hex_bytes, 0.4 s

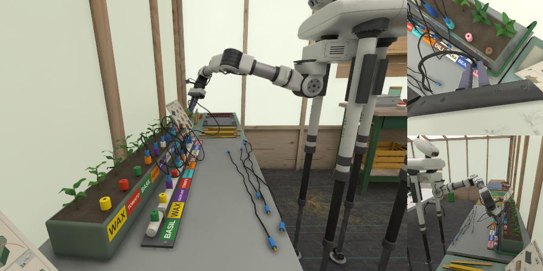R -79 180 1210, -37 87 -32, -65 1 76, 13. Base. Camera 413, -1 28 96, 100 2 0

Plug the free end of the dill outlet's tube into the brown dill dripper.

8AC9B4A51708A9F95EFFF800800800
